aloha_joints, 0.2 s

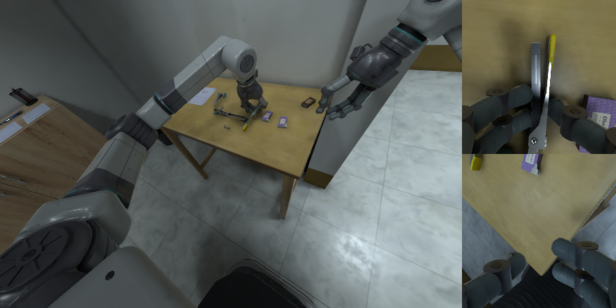R joints 96 5 -45 56 -97 107 -78, 673 59 130, -31 46 -83, 46 -69 -55, 22, tips 0 -20 146, 12 19 146, -12 19 147. L joints 91 52 -58 85 -113 90 -59, 735 314 21, 24 2 -97, 8 -100 0, 10, tips 0 15 145, 12 -13 145, -12 -11 146. Torso joints 61. Camera 294 51 452, 39 46 -80, 50 -83 -23
[1.591, 0.906, -1.010, 1.483, -1.968, 1.570, -1.023, 0.08, 0.000, 0.015, 0.145, 0.012, -0.013, 0.145, -0.012, -0.011, 0.146, 1.672, 0.096, -0.787, 0.973, -1.687, 1.864, -1.355, 0.17, 0.000, -0.020, 0.146, 0.012, 0.019, 0.146, -0.012, 0.019, 0.147, 0.061]

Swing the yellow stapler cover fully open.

[1.592, 0.906, -1.010, 1.483, -1.967, 1.571, -1.023, 0.09, 0.000, 0.016, 0.144, 0.012, -0.014, 0.145, -0.012, -0.012, 0.146, 1.671, 0.096, -0.787, 0.973, -1.687, 1.864, -1.355, 0.17, 0.000, -0.020, 0.146, 0.012, 0.018, 0.147, -0.012, 0.019, 0.147, 0.061]
